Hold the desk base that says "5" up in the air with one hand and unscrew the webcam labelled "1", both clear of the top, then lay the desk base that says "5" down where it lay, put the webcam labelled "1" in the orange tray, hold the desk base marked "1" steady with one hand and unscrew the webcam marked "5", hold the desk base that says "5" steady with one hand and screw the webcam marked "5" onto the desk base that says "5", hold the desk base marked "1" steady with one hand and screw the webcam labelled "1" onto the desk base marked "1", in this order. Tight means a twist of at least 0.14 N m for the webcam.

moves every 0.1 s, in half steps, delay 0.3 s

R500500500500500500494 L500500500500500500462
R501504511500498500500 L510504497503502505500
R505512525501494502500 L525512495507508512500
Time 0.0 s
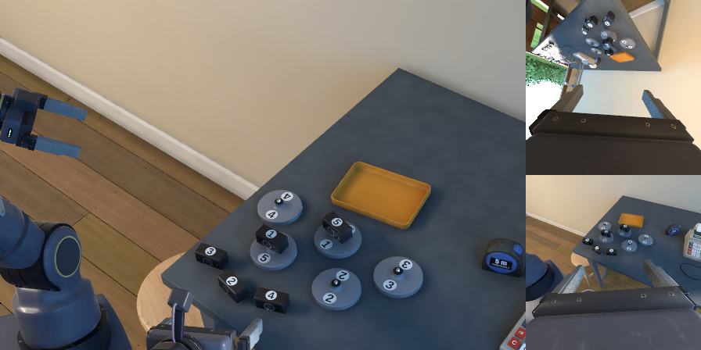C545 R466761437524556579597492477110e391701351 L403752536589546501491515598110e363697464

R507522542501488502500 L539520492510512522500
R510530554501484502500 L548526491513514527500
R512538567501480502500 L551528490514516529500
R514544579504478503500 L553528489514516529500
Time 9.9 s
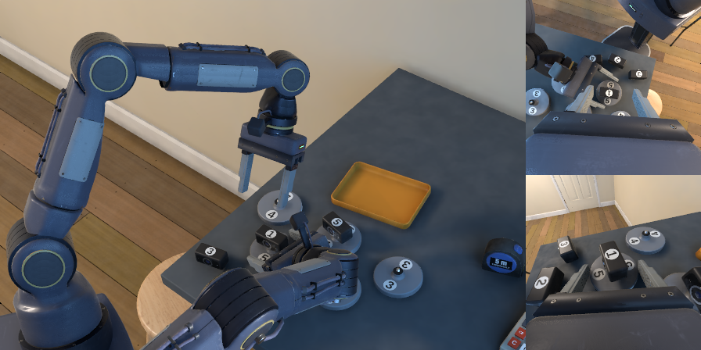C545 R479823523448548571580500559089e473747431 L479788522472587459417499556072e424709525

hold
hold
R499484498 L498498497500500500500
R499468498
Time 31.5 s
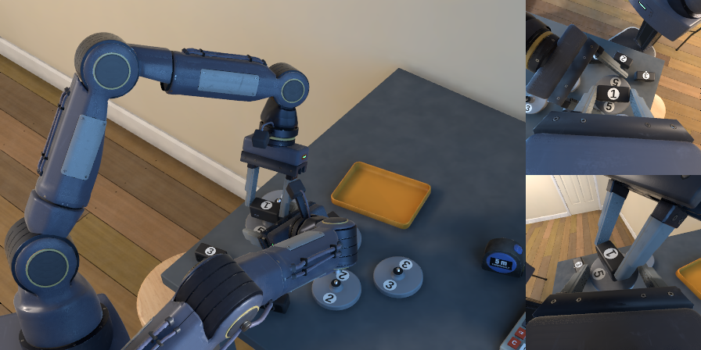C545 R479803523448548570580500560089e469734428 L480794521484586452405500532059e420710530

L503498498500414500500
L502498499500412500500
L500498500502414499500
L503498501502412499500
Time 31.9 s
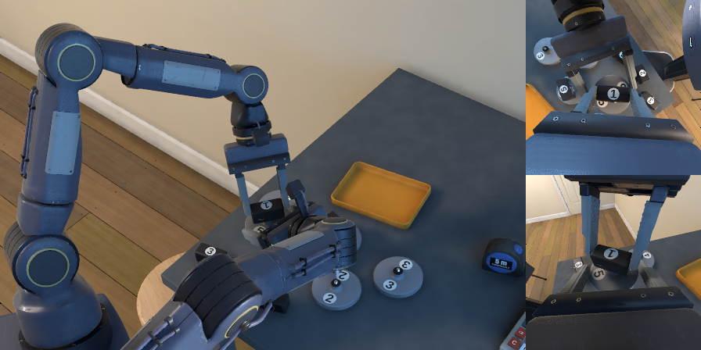C545 R480803523448548571580500559089e469734427 L481794521517587453406500466059e407703527

L503498501500414500500
L501498502500420500500
L499500503502428499500
L499500503502432499500e489488472
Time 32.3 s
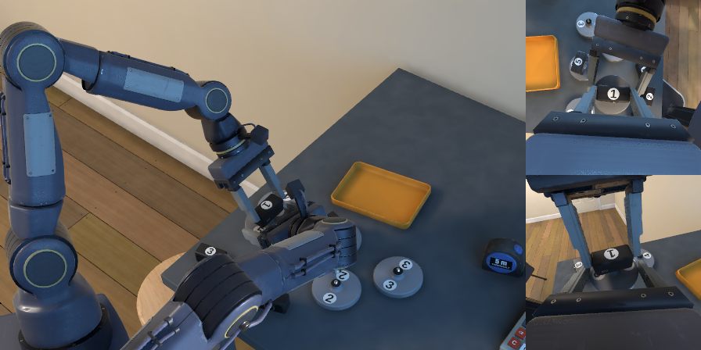C545 R479803523448548571580500559089e469735428 L481794521542587473446500416059e395697521

L501500502500438500500
L500498500500444500500e507490468
L498500501500446500500
L498500501500444500500
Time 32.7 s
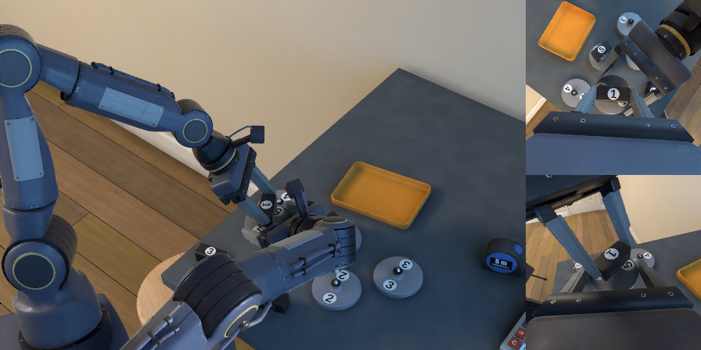C545 R479803523448548570580500559089e469734428 L481794522549587497493500400059e391695515

L498500501500442500500
L497500502500440500500
L497498504502428499500e551490407
L496498505502420499500
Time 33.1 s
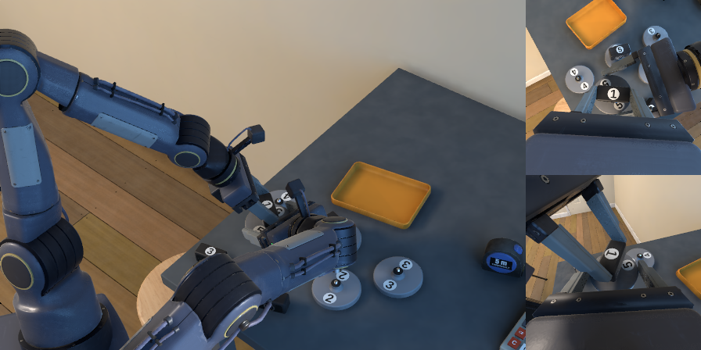C545 R479803523448549570580500559089e469735428 L482794522547587517534500406059e394693507

L497498502502430499500
L497500502500450500514
L497500502500474500500
hold
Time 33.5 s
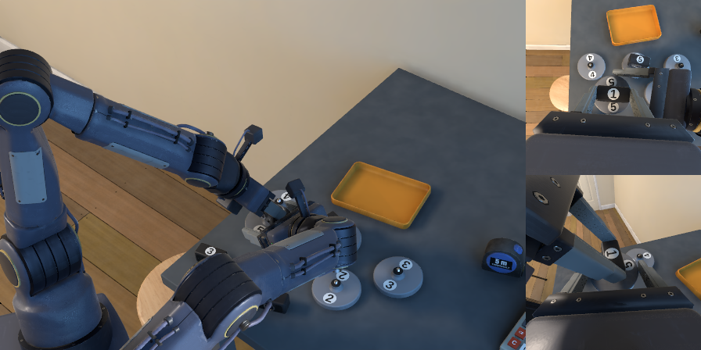C545 R479803523448548571581500559089e469734428 L481794523533587538576500435059e404692488

hold
hold
hold
L499498498501508502500
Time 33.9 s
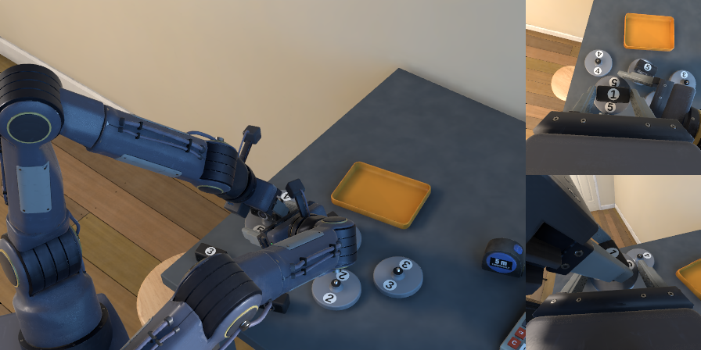C545 R479803523448548570580500559089e469734428 L481794523528587541583499444073e406692485

L501496497501540502500
L500494496500570500500
L498494497500580500500
L499494494500576500500
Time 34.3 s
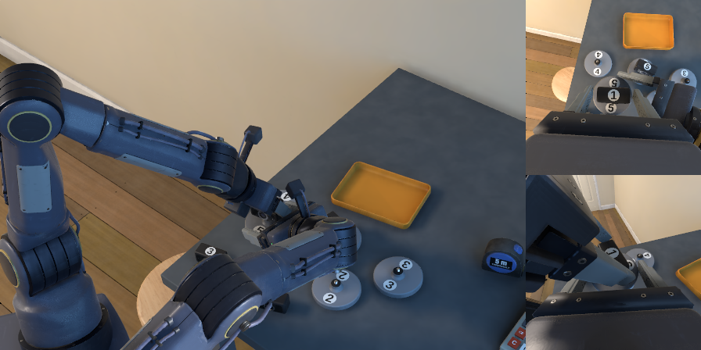C545 R480803523448548571580500559089e469734428 L482794523532587538575501434073e404692488

L499494494500566500500
L500494496500560500500
L500494496500558500500
L499494494500556500500
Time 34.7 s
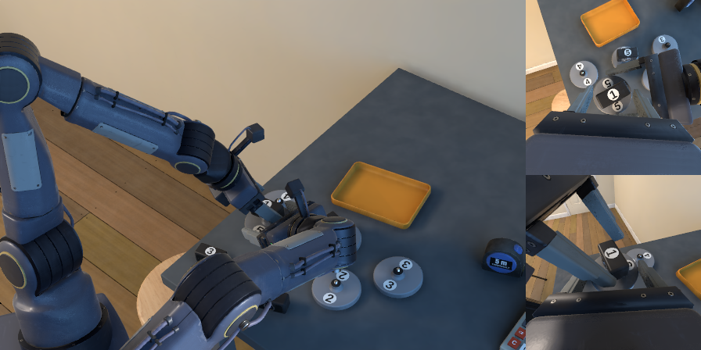C545 R479803523448548571581500559089e469734428 L481793523547587515529500404073e393693508

L497496495500558500500e500510528
L497496495500560500500
L497498495500566500500e517512527
L498498492500578500500
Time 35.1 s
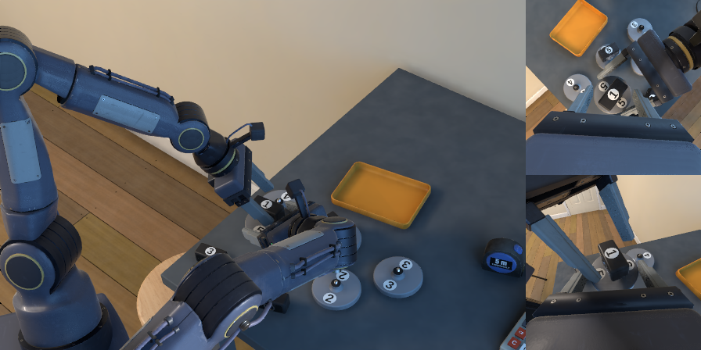C545 R479803523448548571581500559089e469734428 L482792522549587494487500401073e390695515

L495500496500586500500
L495500496499592498500
L495500496499592498500
L495500496500588500500
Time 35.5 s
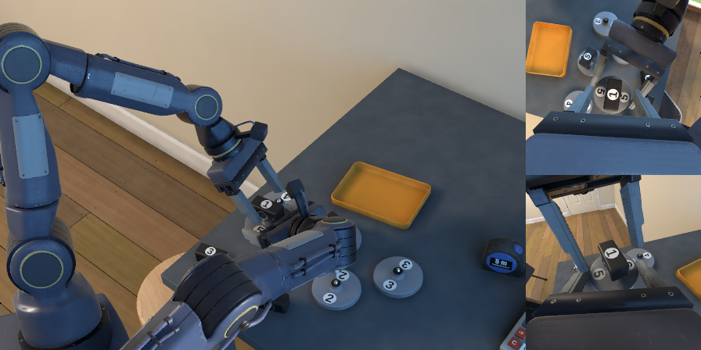C545 R479803523448548571581500559089e469734428 L481792521538587469437500422073e396698521

L494502497500588500500
L494504497500588500500
L494506497500588500500
L494504497500590500500
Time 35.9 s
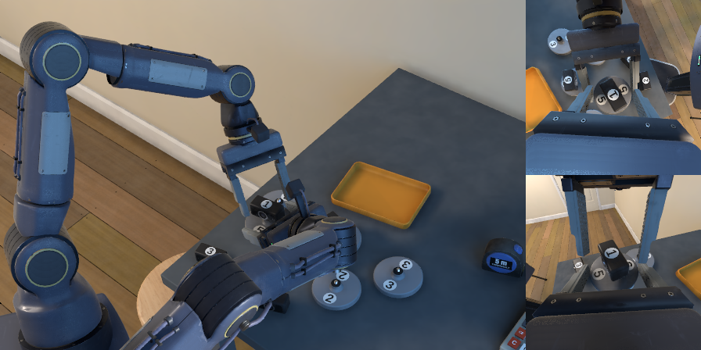C545 R479803523448548571581500559089e469734428 L481793521511587451402500478073e409704527

L495504498500578500500
L496502497500560500500
L496500497502538499474
hold
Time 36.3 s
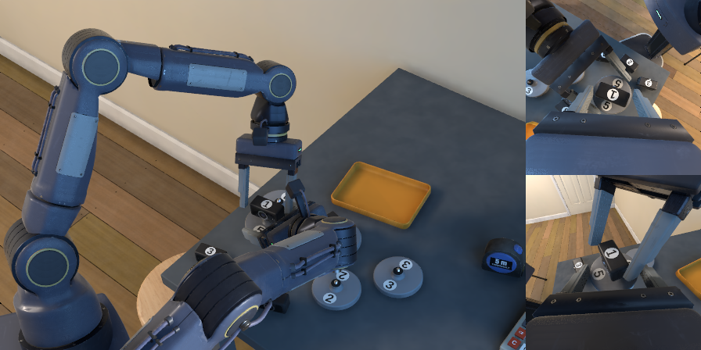C545 R479803523448548571581500559089e469734428 L480794521480586454409500541073e422711530

hold
hold
L499498498500500500500
hold
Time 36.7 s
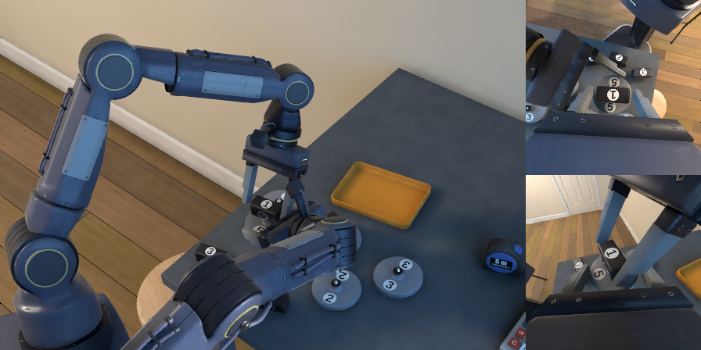C545 R479803523448548571580500559089e469734428 L480794521472587459417500556062e425713530

hold
hold
L498498497500462500500
L500500496500426500500
L501498497500414500500
